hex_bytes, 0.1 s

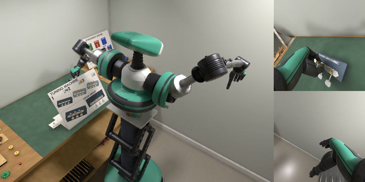R 620 674 956, 0 100 0, 60 0 80, 96, tips 15 -12 123, 21 106 124, 4 106 125, -13 107 122, -28 104 102. L -525 1033 1471, -1 100 0, 96 1 28, 6, tips 15 -32 124, 16 -63 126, 7 -44 65, -10 -40 58, -22 -41 53. Base. Camera 1092, 3 62 78, 100 -5 0

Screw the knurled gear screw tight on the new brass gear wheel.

8008008008008008000008008008008008008008008008008008008008008008007FC7FD7FA8077E9624EDF8008008008008008008007E782D8007F4820800800800800800800
